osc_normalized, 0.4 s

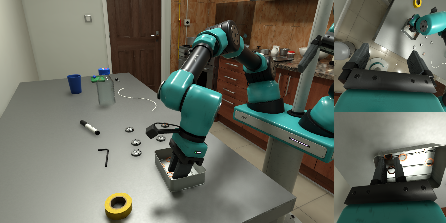R 768 120 37, 31 -6 -95, -19 -98 0, 21. L 525 303 303, 57 -9 -81, 22 -94 26, 94. Camera 1044 505 407, -49 -78 -39, -85 53 1

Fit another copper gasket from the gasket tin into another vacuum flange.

[0.025, -0.106, 0.316, 0.001, -0.008, 0.000, 0.61, 0.000, 0.000, 0.000, 0.000, 0.000, 0.000, -1.00]
